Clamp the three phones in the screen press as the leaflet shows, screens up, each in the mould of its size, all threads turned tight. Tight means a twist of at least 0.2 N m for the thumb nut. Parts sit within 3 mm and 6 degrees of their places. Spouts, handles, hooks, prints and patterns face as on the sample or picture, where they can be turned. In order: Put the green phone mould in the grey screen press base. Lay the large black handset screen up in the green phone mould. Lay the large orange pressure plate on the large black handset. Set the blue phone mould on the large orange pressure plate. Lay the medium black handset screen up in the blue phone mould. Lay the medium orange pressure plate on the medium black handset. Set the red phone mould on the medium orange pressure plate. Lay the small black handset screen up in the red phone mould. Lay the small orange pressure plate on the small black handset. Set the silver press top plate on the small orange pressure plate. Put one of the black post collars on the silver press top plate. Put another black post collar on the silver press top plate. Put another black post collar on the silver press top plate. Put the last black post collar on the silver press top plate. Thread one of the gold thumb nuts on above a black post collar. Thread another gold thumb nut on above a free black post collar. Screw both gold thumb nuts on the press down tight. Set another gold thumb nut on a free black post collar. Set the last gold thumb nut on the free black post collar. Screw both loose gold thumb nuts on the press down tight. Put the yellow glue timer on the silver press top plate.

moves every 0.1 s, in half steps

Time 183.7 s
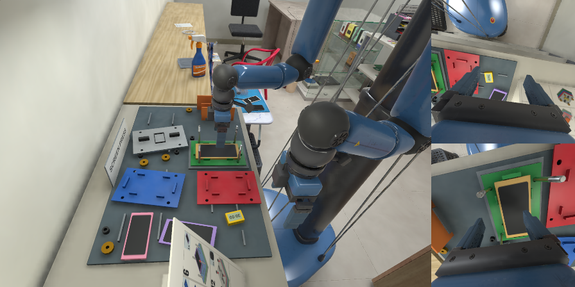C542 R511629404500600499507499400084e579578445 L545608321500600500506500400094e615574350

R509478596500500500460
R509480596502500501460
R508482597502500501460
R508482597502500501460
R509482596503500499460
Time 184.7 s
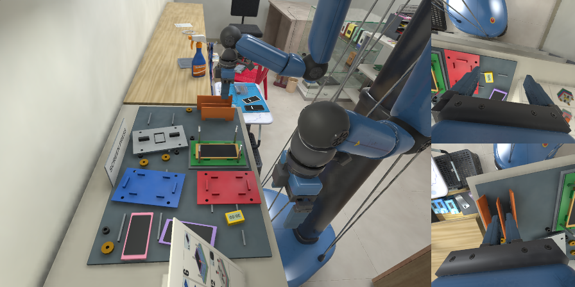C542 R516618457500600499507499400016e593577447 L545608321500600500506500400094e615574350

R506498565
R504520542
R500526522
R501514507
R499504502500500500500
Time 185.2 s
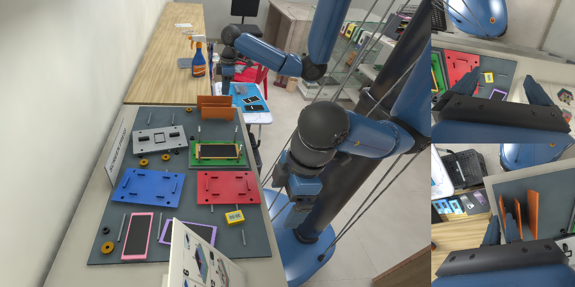C542 R517621468500600500507500400016e592577446 L545608321500600500506500400094e615574350

hold
hold
hold
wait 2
R498516499
R498530499
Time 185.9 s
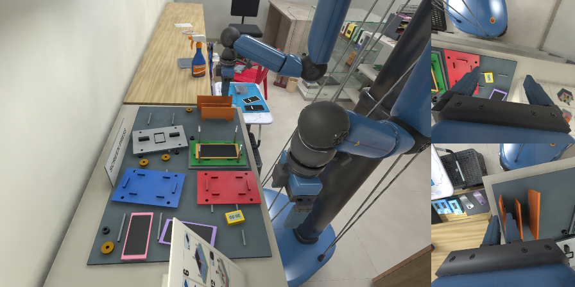C542 R517624468500600500507500400016e592577446 L545608321500600500506500400094e615574350

R500528500
R500522500
R500518500
R501516498
hold
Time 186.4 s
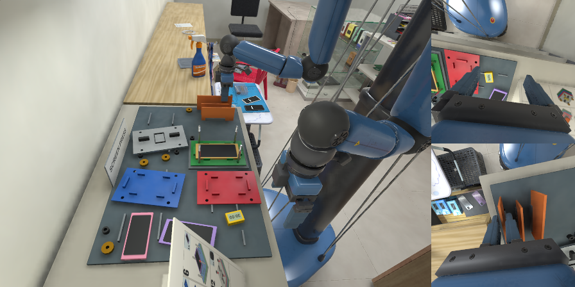C542 R516629467500600500507500400016e593577446 L545608321500600500506500400094e615574350

hold
R500500500500500500484
hold
hold
hold
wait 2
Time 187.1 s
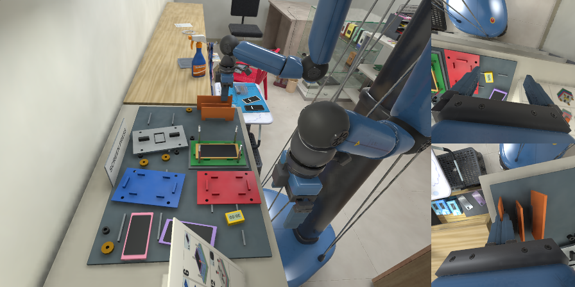C542 R517629467500600500507500400004e593577446 L545608321500600500506500400094e615574350

hold
hold
R500486500 L488498525505500503500
R500468500 L475496552510500507500
R501446498497500501500 L465492572516500508500
R502428492493500501500 L458492586522500506500
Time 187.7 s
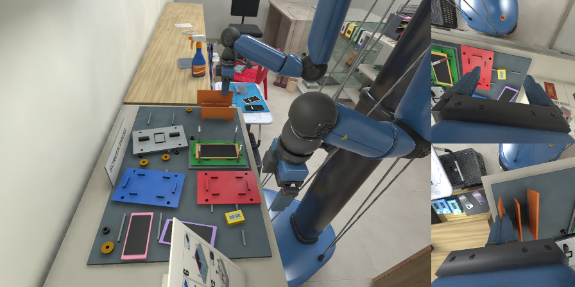C542 R517622467500600499507499400004e592577446 L540607331496600507506507400094e615574347

R499426470481500506500 L455492592525502503500
R498432445469498514500 L456492594526502501494
R499446420462496515500 L459490594523500498500
R501462401455496511500 L459490594524500496500
R506476392450496502500 L457490593524500496500
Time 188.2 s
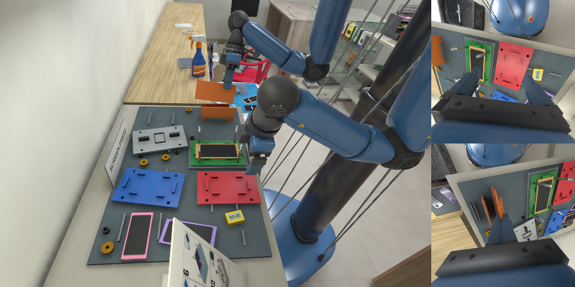C542 R517605447490593465511467406004e594577445 L527604359497595531506531405089e605577340

R507484390450496493500 L457490593523500498500
R509492389453496482500 L456488594522500500500
R511496390454496476500 L455488594524500501500
R509496391455498483500 L455490594524500501500
R507496394456500490500 L458490591523500502500
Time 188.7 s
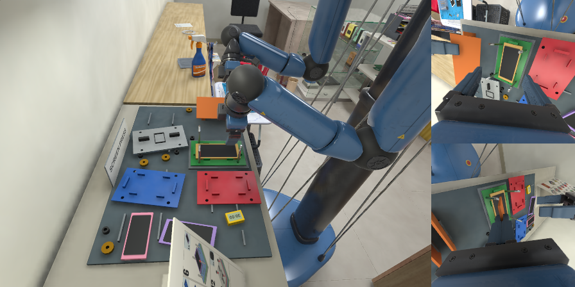C542 R519603417505571430506429429004e594577446 L515602385497587550505550413088e592578340

R507496408462500495500 L464490578519498502500
R504496428472502498500 L473492560515498501500
R502498459483502498500 L483494534
R501502485 L494496513
L499500502502500501500
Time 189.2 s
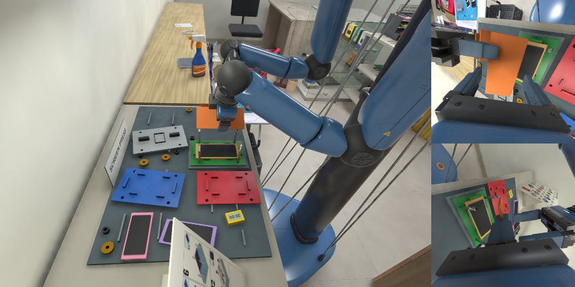C542 R520603404506557418504418443004e596577447 L510600396496582557506557418088e585578342

L500500500
hold
hold
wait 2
L499512506
L500522513
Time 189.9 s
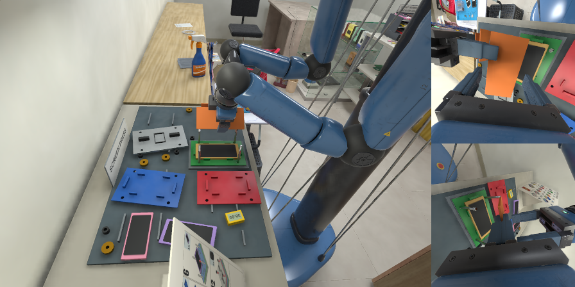C542 R520603404506557418504418443004e596577447 L510602397496582557506557418088e585578342

L500520513
L499514511
L499512511
L500510509502500501481
L500506504
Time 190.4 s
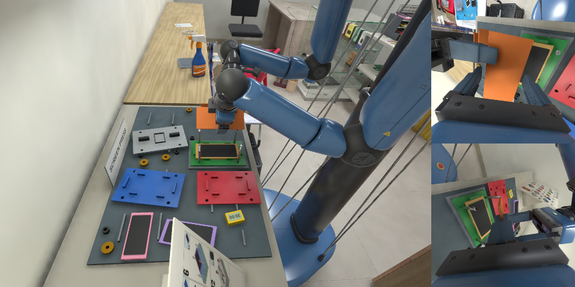C542 R520603404506557418504418443004e596577447 L510606399496582558505558419087e586578342

hold
hold
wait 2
R500498500500500500514 L500500500498500499494
hold
hold
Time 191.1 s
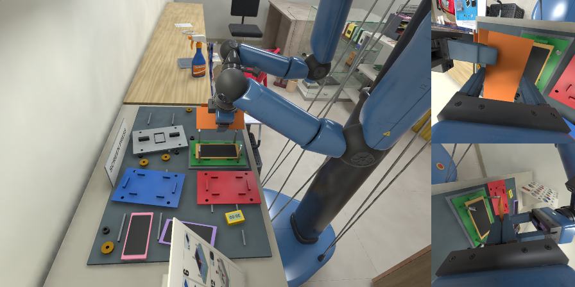C542 R520603404506557418504418443014e596577447 L510606399496582557506558418074e586578342

hold
R501500503 L501500498499500502500
R500494509 L503510486493500501500
R499486520 L501520476483500498500
R498482537 L501528480466500497500
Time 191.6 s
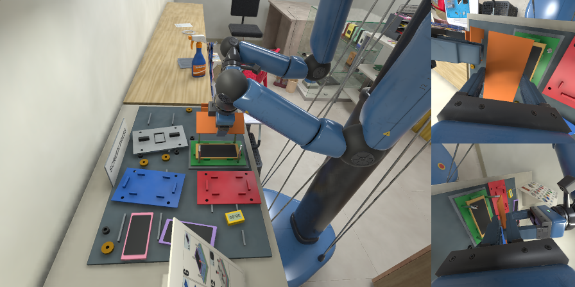C542 R520601406506557418504418443018e596577447 L510609397496585552506552415074e586578342

R496484554504500502500 L500532487451500496500
R496496567516500503500 L500532491442500496500
R499512575532500507500 L499532493444500497500
R501528576547500507500 L501542494457500497500
R503542572558500508500 L502556492470500497500
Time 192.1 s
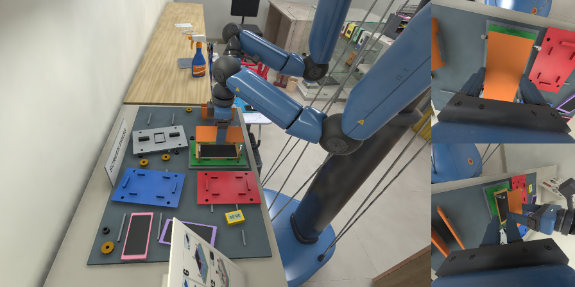C542 R519603425502574433507433426018e594577446 L510619394500600507507507400074e577576349

R504548569564500502500 L501560494485500499500
R506550570563502497500 L502552496
R506550570564500500500 L501532498
R505548567561500503500 L500512500
R502548550547500503500
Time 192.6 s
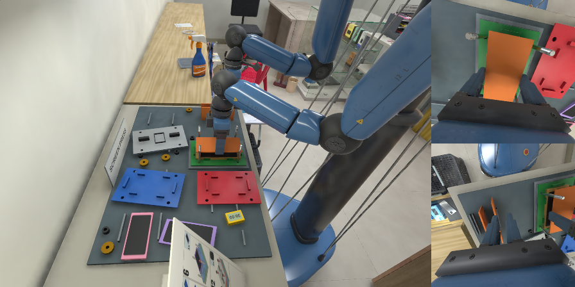C542 R520618445500599490507490401018e598577447 L510630393500600500507500400074e577576350

R501544530530500501500
R501530512515500501500
hold
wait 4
R500500500
hold
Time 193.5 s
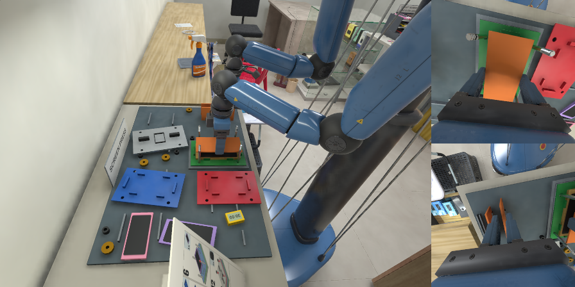C542 R521623447500600500507500400018e599577448 L510630393500600500507500400074e577576350

hold
L499518502
L497534501
L497530501
L500520500
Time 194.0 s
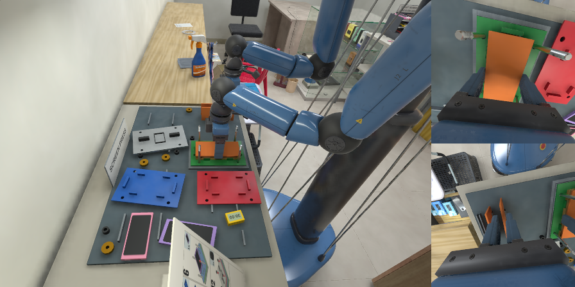C542 R520623447500600500507500400018e599577448 L509636394500600500507500400074e576576350

L500510500
L500504500
hold
hold
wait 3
L500502500500500500510
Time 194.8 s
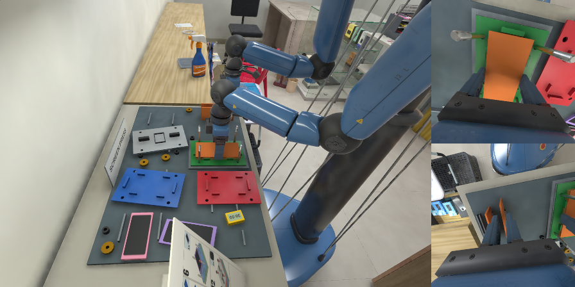C542 R521623447500600500507500400018e599577448 L509637394500600500507500400074e577576350

L500502500500500500509
hold
hold
L500484500
L499456497
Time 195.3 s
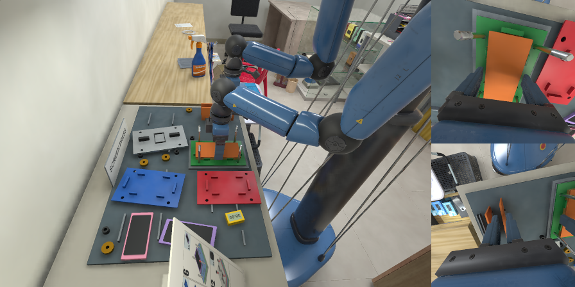C542 R520623447500600500507500400018e599577448 L509635393500600500507500400083e577576350

L493432492500502500500
L482418482500504500500
L467424468498506499500
R500500500 L452440452498506499500
L438462439500506500507
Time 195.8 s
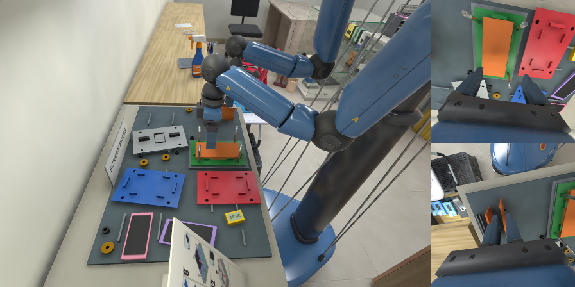C542 R521623447500600500507500400018e599577448 L502617386500600500503500400083e572575350

L431484431500506500500
L428500428500506500500
L427510427500506500500
L428516428498506499500
L428518428497506501500
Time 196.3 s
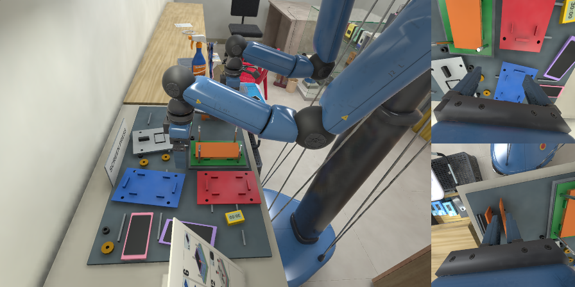C542 R521623447500600500507500400018e600577448 L481618364501600500496500400090e559571348

L433524432499506502500
L440536440499506502500
L457550457499504502500
L476560475499504502500
L491550491
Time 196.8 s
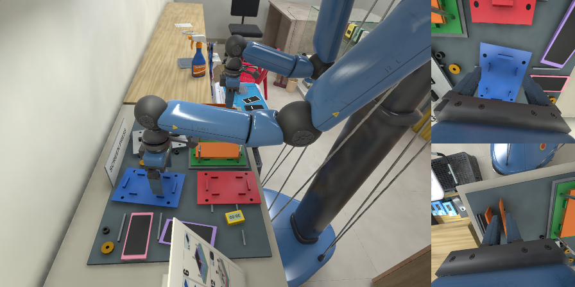C542 R520623447500600500507500400018e600577448 L469630352501600500491500400090e548567345

L496524498
L499506502
hold
hold
hold
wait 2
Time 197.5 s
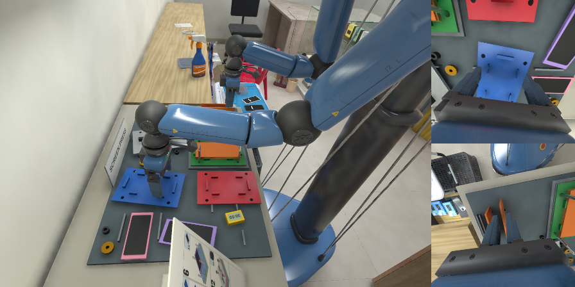C542 R520623447500600500507500400018e600577448 L468632352500600500491500400090e548566345

L502512501
L502526501
L502526501
L500518500
L500514500
